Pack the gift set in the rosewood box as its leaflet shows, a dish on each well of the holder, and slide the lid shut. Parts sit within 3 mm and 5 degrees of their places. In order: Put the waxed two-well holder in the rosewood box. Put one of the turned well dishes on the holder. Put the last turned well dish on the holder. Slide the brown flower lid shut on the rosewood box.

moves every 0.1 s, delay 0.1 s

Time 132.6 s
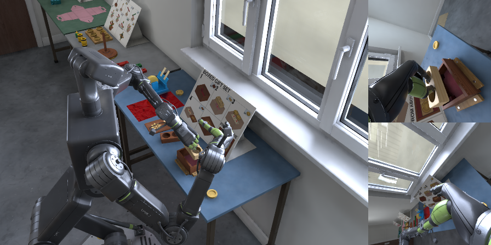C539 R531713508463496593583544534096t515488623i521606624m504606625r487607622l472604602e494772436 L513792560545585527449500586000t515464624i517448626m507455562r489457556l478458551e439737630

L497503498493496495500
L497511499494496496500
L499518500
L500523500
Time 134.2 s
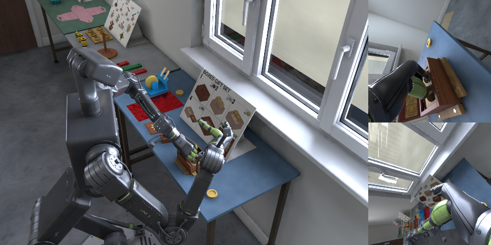C539 R531713508463496593583544534096t515488623i521606624m504606625r487607622l472604602e494772436 L513808559546586521446508584000t514463623i516447626m507455562r489457556l478458551e435746628

L504498504493500512500
L504496504493499512500
L505494504493499512500
L505493504493500511500
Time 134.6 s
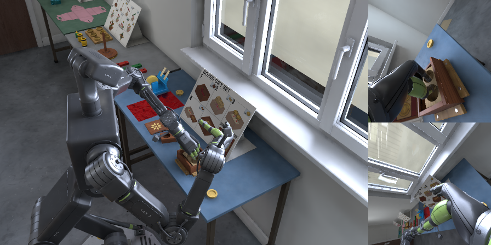C539 R531713508463496593583544534096t515488623i521606624m504606625r487607622l472604602e494772436 L513807560530595512444507583000t516463623i516447625m507455562r489457556l478458551e440739629

L503495503
hold
L500499500
hold
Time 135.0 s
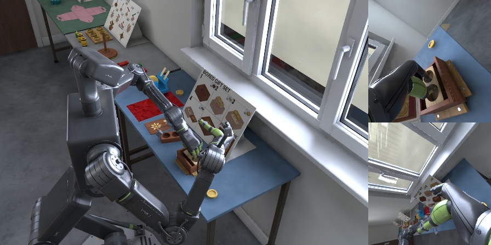C539 R531713508463496593583544534096t515488623i521606624m504606625r487607622l472604602e494772436 L514806560525596509444507582000t516463623i516447625m507455562r489457556l478458551e442736630

L499498499500500501500
L499497499498500504500
L500496500496501506500
L501495500495501507500
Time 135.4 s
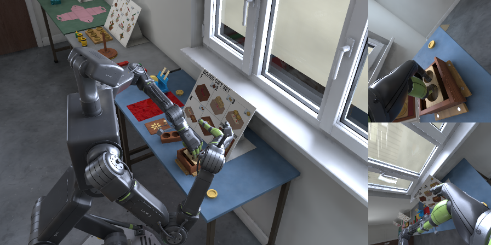C539 R531713508463496593583544534096t515488623i521606624m504606625r487607622l472604602e494772436 L514805560520598506444507583000t516463623i516447625m507455562r489457556l478458551e443734630

L500495500495501508500
L500495500496501508500
L500495500496501507500e507492499
hold
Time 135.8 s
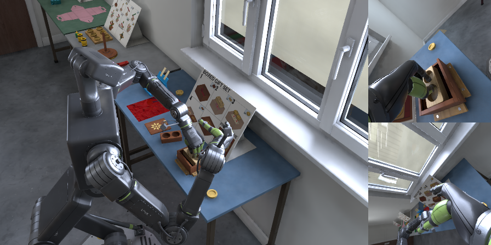C539 R531713508463496593583544534096t515488623i521606624m504606625r487607622l472604602e494772436 L514804560509600499444505583000t516463623i516447625m507455562r489457556l478458551e446731629

L500497499499500501500
hold
hold
L500500500500501500500
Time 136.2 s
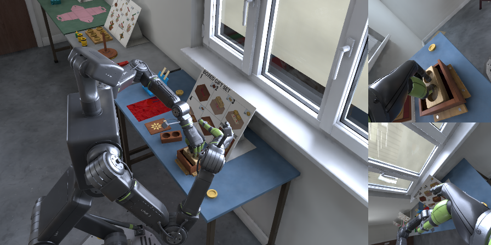C539 R531713508463497593583544534096t515488623i521606624m504606625r487607622l472604602e494772436 L514803560508600498444506583000t516463623i516447625m507455562r489457556l478458551e446730629

L501501500
L500502500500501500500
L499502499
L498502499
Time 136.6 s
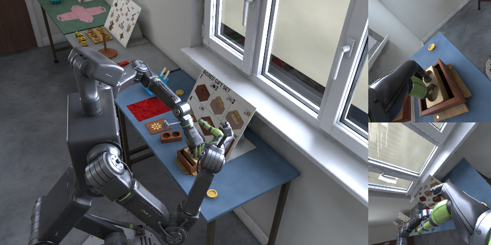C539 R531713508463497593583544534096t515488623i521606624m504606625r487607622l472604602e494772436 L514805560507600498446506584000t516463623i516447625m507455562r489457556l478458551e446731629

L498501499500500499500
L498501499
L498502499501500498500
L498504498502500497500
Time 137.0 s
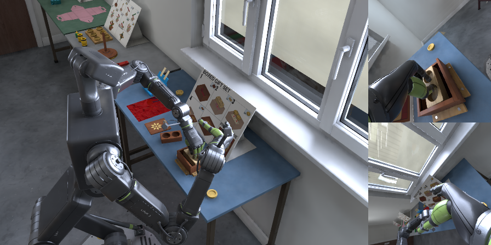C539 R531713508463497593583544534096t515488623i521606624m504606625r487607622l472604602e494772436 L514806560509600498446506584000t516463623i516447625m507455562r489457556l478458551e446732629

L498505498503500496500
L498505498503500496500
L498505499502500496500t501488497i502513495
L499505499
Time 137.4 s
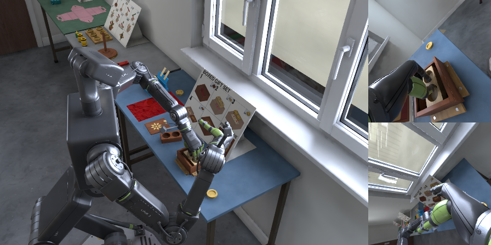C539 R531713508463496593583544534096t515488623i521606624m504606625r487607622l472604602e494772436 L514809560515599502446506584000t515463624i516447625m507455562r489457556l478458551e445733629

L499504499
L499502499
hold
hold
Lt501494498i501507497
